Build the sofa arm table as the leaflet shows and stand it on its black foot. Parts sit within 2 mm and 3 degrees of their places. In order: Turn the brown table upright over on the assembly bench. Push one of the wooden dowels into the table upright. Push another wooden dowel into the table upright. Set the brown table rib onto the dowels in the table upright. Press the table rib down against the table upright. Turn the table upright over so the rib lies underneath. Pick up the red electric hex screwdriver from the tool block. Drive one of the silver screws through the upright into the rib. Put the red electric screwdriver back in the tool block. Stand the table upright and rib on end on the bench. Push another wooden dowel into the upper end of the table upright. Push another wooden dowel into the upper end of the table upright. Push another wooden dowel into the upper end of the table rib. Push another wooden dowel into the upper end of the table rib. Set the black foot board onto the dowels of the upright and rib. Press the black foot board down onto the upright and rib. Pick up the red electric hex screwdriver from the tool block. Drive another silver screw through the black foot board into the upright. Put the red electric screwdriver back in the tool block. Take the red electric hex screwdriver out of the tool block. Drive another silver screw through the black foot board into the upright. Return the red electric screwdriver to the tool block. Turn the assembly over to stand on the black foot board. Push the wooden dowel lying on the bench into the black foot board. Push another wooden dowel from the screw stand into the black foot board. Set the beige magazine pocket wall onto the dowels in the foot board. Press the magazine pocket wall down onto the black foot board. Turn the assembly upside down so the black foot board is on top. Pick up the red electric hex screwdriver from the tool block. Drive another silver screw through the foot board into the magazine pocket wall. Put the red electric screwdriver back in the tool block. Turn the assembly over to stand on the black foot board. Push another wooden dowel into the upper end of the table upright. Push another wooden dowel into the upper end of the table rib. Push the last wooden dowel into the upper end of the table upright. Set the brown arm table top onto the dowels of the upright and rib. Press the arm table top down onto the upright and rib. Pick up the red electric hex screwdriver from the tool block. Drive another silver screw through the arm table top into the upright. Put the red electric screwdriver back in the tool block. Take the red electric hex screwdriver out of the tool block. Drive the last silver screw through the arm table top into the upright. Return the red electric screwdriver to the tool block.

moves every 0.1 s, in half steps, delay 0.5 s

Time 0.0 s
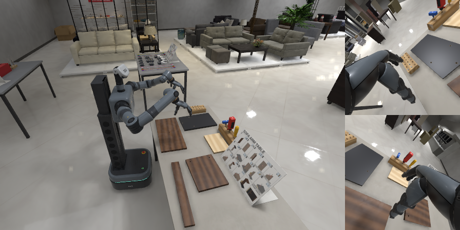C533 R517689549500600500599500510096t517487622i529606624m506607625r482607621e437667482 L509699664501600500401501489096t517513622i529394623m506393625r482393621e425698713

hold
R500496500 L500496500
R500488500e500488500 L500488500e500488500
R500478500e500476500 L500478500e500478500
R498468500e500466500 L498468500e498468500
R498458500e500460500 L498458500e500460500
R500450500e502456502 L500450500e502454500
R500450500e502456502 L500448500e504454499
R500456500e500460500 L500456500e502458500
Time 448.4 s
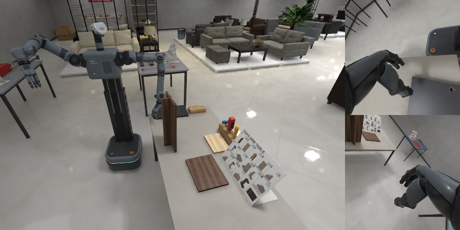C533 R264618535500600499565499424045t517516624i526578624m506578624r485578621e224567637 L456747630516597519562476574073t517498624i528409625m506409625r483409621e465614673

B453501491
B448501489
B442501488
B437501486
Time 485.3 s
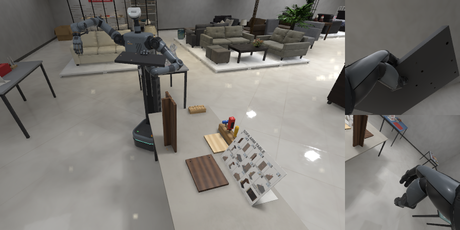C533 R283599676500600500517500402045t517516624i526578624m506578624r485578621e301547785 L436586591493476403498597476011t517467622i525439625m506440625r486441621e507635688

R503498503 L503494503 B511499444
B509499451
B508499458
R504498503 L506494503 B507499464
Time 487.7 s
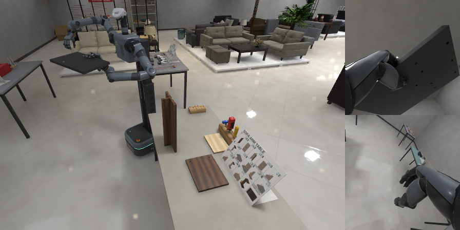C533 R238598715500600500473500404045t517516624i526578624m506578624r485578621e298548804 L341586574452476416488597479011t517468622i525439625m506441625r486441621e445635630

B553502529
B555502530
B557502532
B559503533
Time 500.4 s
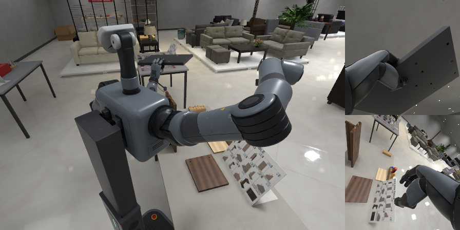C533 R599599427500600500516500599045t517516624i526578624m506578624r485578621e548548329 L481586556538476590509597522011t517468622i525440625m506441625r486441621e383635486

B500501527
R497498497 L496494496 B500501546
R496500504 L493496501 B499501559
B499501566
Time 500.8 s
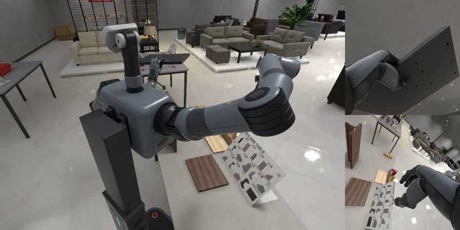C533 R601599435500600500512500599045t517516624i526578624m506578624r485578621e553548335 L478586560534476591509597522011t517468622i525440625m506441625r486441621e383635486

B500501568
R498498497 B500501563
B499501552
R504500491 B499501540
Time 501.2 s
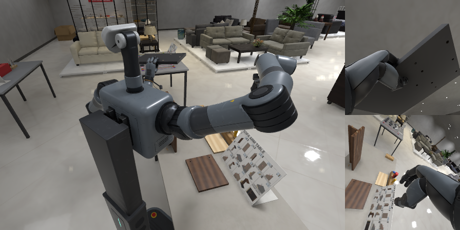C533 R598599447500600500503500600045t517516624i526578624m506578624r485578621e560548347 L464586560526476594506597523011t517468622i525440625m506441625r486441621e373635477

L505494493504500500500 B499501525
R503498494 L504494495
R504500494 L506494499
hold
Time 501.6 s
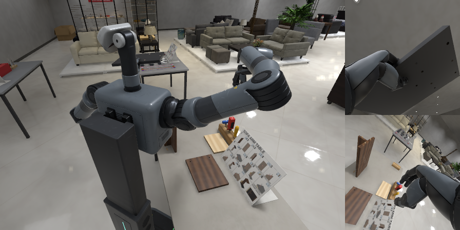C533 R586599474500600500485500599045t517516624i526578624m506578624r485578621e567548364 L434586560509476597503597523011t517468622i525440625m506441624r486441621e363635464

hold
R501498497 L500496496
hold
hold
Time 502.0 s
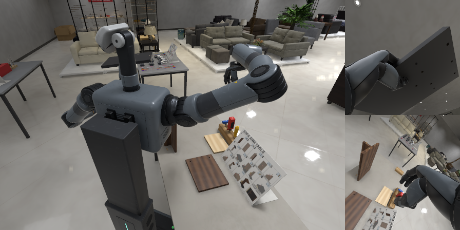C533 R579598484500600500477500597045t517516624i526578624m506578624r485578621e569548373 L421586557501476597501597524011t517468622i525440625m506441624r486442621e358635456

hold
hold
B500500500
E491502
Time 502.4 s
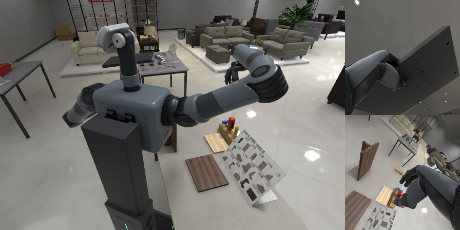C533 R580599483500600500477500597045t517516624i526578624m506578624r485578621e569548372 L423586558501476597501597524011t517468622i525440625m506441624r486441621e358636457

E469504
E439508
E407513
E380516
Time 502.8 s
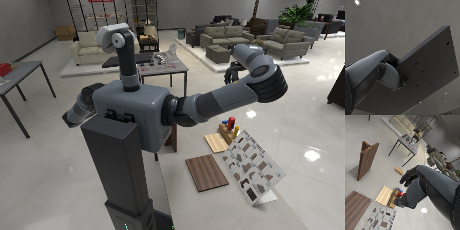C533 R580599483500600500477500597045t517516624i526578624m506578624r485578621e569548372 L422586558501476597501597524011t517468622i525440625m506441624r486441621e358636457

E360519
E349520
E349521
E358519
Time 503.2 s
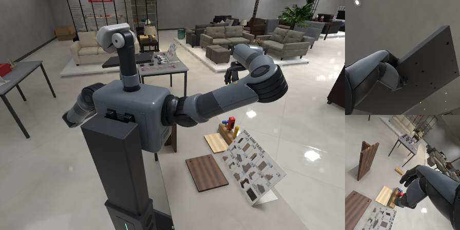C533 R580599483500600500477500597045t517516624i526578624m506578624r485578621e569548373 L423586558501476597501597524011t517468622i525440625m506441624r486441621e358636457

E378517
E405513
E438508
hold
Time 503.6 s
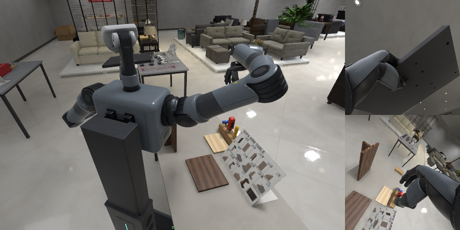C533 R580599483500600500477500597045t517516624i526578624m506578624r485578621e569548372 L423586558501476597501597524011t517468622i525440625m506441624r486441621e358636457

hold
hold
hold
hold
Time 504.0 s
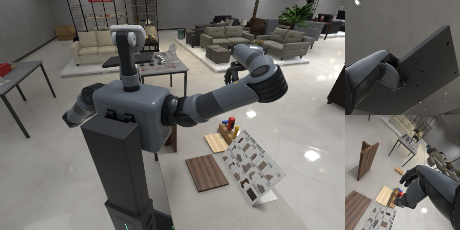C533 R580599483500600500477500597045t517516624i526578624m506578624r485578621e569548372 L422586558501476597501597524011t517468622i525440625m506441624r486441621e358636457

hold
R496502501t500502500r500499500 L507498494
R472520520502492501500t500507500i499494500m500494500r501494500 L532518479504496501500
R445538542505482503500t500513500i499489500m500489500r501488500 L559538464503492503500
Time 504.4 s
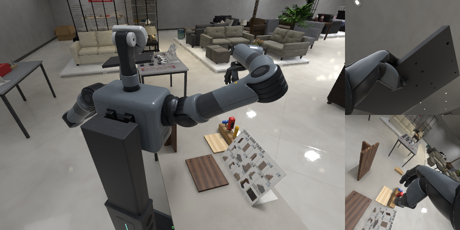C533 R580599483500600500477500597045t517516624i526578624m506578624r485578621e569548372 L422586558501476597501597524011t517468622i525440625m506441624r486441621e358636457

R437544550505482503500t500512500i499488500m500488500r501488500e577630539 L574546458503490505500
R439542550505484503500t500511500i499488500m500488500r501488500e567644550 L576544459503490505500
R433536551505484503500t500503499i500498500m500499500r500495500e543612561 L576544459503490503500
R420534550505484503500t502518494i499490497m500495498r500496500 L572548458503492503500
R412528551504486501500t500502500i500497500m500497500 L567548455503492503500
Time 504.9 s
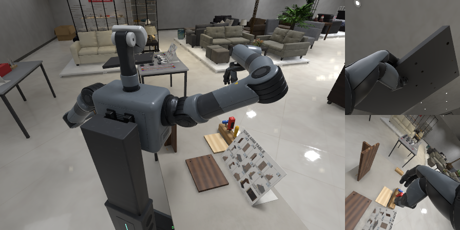C533 R575601486500600501473499596039t517520624i526575625m506575624r485575621e575556376 L426590555499476597500597524011t517468622i525440625m506441624r486441621e362640456

R414526548504488501500t501513496i499491498m500494499 L565548456503490505500
R413524546504490501500t503523489i499485494m500491497 L571548456503490505500
R416522543504492501500t499497501i500501500m500500501 L575546457503492505500
R416518543503492503500t500500501i500499500m500499500 L575548457503492505500
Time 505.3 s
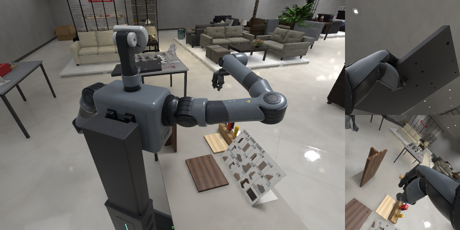C533 R563609496498600504462496592016t517531624i525563625m506563625r486562621e585577385 L441600547492477597496597523011t517468622i525440625m506441624r486441621e371647455

R414516544503492503500t499487505i500505502m500504502 L574548458503490503500
R410516543502494501500 L572548458503490503500e568520484
R410516543504494501500 L570546459503492505500e566516484
R414516542504494501500 L565546458503492505500e558506501
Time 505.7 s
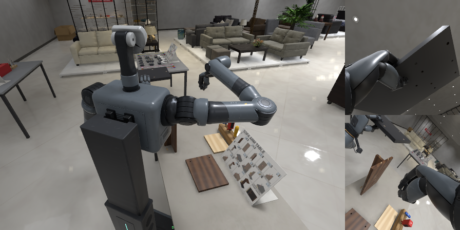C533 R543615508497600506454493588000t518544620i524555622m506558623r486561621e587590402 L455611538485477596492597522011t517468622i525440625m506441624r486441621e383654454

R414516542502494501500t500499500 L564546460501492504500e548498526
R414516544502492501500 L545546474501494504500e533494537
R412518544502492501500 L520544489e516496523
R412516544502494501500 L503526497e506498509
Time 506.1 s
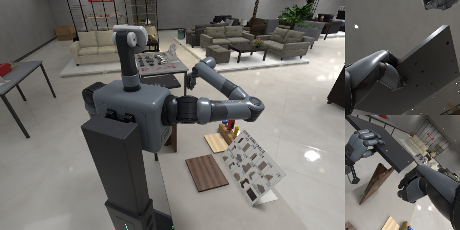C533 R524619518495600507449491585006t517536623i525559624m506559624r486561621e583598419 L472623529479477595489597521011t517468622i525440625m506441624r486441621e398659451

R416514541504494501500 Le501498504
R445508525
hold
R505500497501500502500
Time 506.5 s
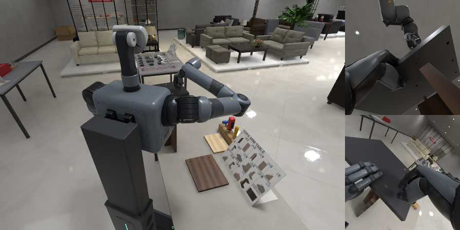C533 R503623529494599509443489582010t516533624i525560624m506560624r486561621e573603440 L485636521473477593485597520011t517468622i525440625m506441624r486441621e410659455

L503496497
hold
hold
hold
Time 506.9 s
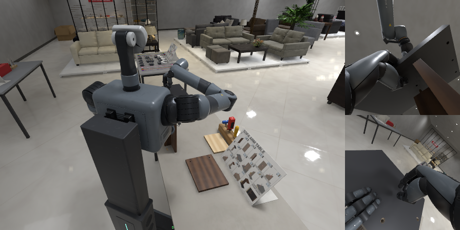C533 R487625537493599510440488579010t516533624i525560624m506560624r486561621e565604449 L485638522473477594485597519011t517468622i525440625m506441624r486441621e410659455

R497498497 L496494499
R498498494 L497494497t505459479i497532482m500517489
R499498496
hold
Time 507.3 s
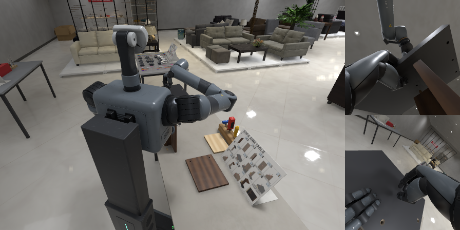C533 R489626536492599510440488579010t516533624i525560624m506560624r486561621e565604448 L486638521473477594485597519011t517468622i525440625m506441624r486441621e410659455

hold
hold
L502502499
L504508499505500503500
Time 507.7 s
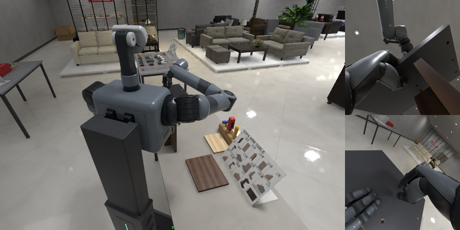C533 R488626536493599510440488579010t516533624i525560624m506560624r486561621e565604448 L485638522473477594485597519011t517468622i525440625m506441624r486441621e409659455

L505512497
L506510498505498503500
L504504499
L499498498504500501500
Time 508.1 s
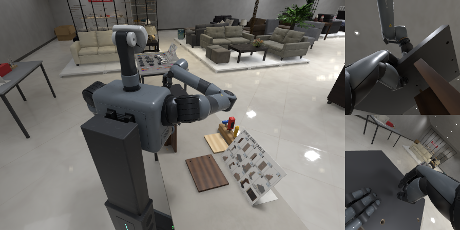C533 R488626536493599510440488579010t516533624i525560624m506560624r486561621e565604448 L485638522473477594485597519011t517468622i525440625m506441624r486442621e410659455

R499498496
hold
hold
hold
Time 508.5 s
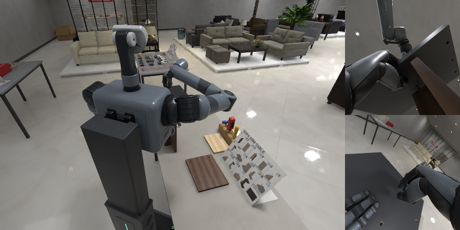C533 R488626536493599510440488579010t516533624i525560624m506560624r486561621e565604448 L486641522473476593484597520011t518468622i525440625m506441624r486442621e412659455

L501496498
L503496497
hold
hold
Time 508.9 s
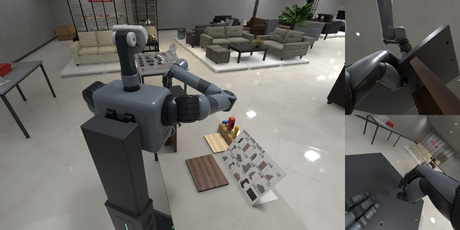C533 R488625536493599510440488579010t516533624i525560624m506560624r486561621e565604448 L486642522473476593484597520011t518468622i525440625m506441624r486442621e411659455

hold
L498498499503500503500
L498502499
L498502499
L499500498
